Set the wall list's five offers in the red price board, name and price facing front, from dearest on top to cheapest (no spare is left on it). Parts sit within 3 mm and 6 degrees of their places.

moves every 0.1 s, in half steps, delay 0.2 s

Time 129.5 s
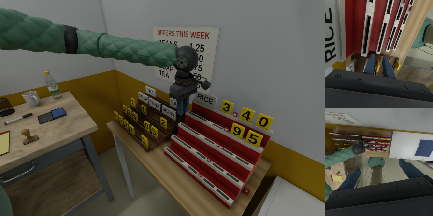C532 R553456348500600500586500449110e598421231 L514592377500600500425500434022e394520413

L435540545
L449538535
L470528519
L486520508
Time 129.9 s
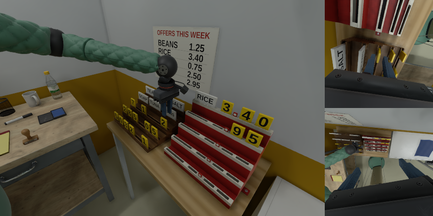C532 R553456348500600500586500449110e598421231 L500601387500600500425500434022e379523414

L494510502
hold
hold
hold
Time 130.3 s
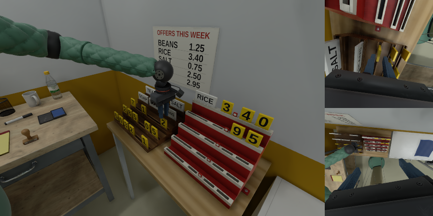C532 R553456348500600500586500449110e598421231 L499604389500600500425500434022e377524413

L496508499
L496520499
L498532499e514514496
L498536499
L498530499
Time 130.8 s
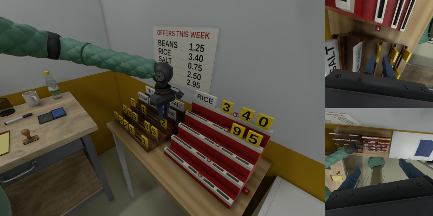C532 R553456348500600500586500449110e598421231 L498607389500600500425500434022e377526413

L498520499
L498508501
hold
hold
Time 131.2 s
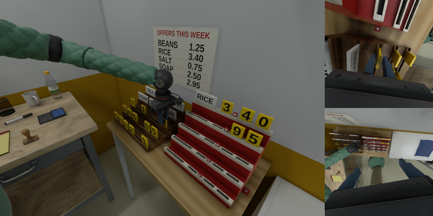C532 R553456348500600500586500449110e598421231 L499614389500600500425500433022e378528412

L498496499502500499478
L498498499
L498498499500500500500
hold
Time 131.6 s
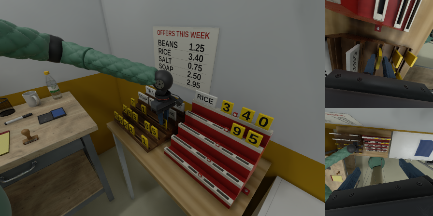C532 R553456348500600500586500449110e598421231 L499614389500600501425500434022e378528412

hold
hold
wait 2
L498484499
L499466498
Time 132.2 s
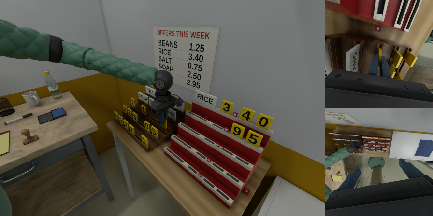C532 R553456348500600500586500449110e598421231 L499614389500600500425500433007e378528412

L503440495
L512422491
L531420477
L552424463e568470504
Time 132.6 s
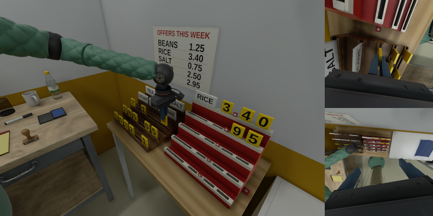C532 R553456348500600500586500449110e598421231 L500603388500600500425500433007e379523414

L568434452
L578446450
L582458444
L584462442
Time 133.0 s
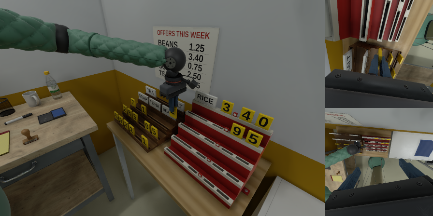C532 R553456347500600500586500449110e598421231 L514589379500600500425500433007e394518414

L584466442e602498478
L582470442e603496474
L584476442e602496470
L582482444
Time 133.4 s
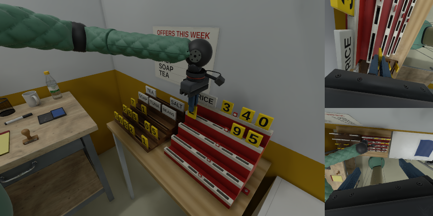C532 R553456348500600500586500449110e598421231 L532583367499600500425500433007e414517410

L568492454
L554502462
L529510478
L509512489
